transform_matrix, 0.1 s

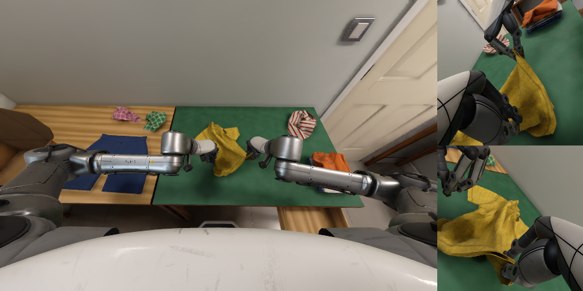R 463 -152 902, 0 0 -100, 87 50 0, 0, tips 18 48 134, 28 58 137, 3 50 134, -11 49 130. L 444 37 902, 2 -5 -100, -50 87 -5, 0, tips 18 -47 132, 27 -57 137, 6 -54 135, -11 -55 131. Base. Head 0 56. Camera 126 0 1497, 56 0 -83, 0 -100 0
right matrix: -0.496 0.868 -0.001 0.463 0.868 0.496 -0.001 -0.152 0.000 -0.001 -1.000 0.902; gripper: 0.000; thumb: 0.018 0.048 0.134; index: 0.028 0.058 0.137; middle: 0.003 0.050 0.134; ring: -0.011 0.049 0.130
left matrix: -0.867 -0.498 0.022 0.444 -0.498 0.866 -0.047 0.037 0.004 -0.052 -0.999 0.902; gripper: 0.000; thumb: 0.018 -0.047 0.132; index: 0.027 -0.057 0.137; middle: 0.006 -0.054 0.135; ring: -0.011 -0.055 0.131
base: 0.000 0.000 0.000
head: 0.002 0.978

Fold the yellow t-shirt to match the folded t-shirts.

right matrix: -0.495 0.869 0.000 0.474 0.869 0.495 0.001 -0.153 0.001 0.000 -1.000 0.903; thumb: 0.023 0.083 0.115; index: 0.019 0.031 0.124; middle: 0.006 0.041 0.128; ring: -0.011 0.052 0.131
left matrix: -0.867 -0.498 0.024 0.456 -0.498 0.866 -0.048 0.037 0.003 -0.054 -0.999 0.903; thumb: 0.019 -0.047 0.132; index: 0.026 -0.055 0.136; middle: 0.007 -0.054 0.135
base: -0.010 0.000 0.000
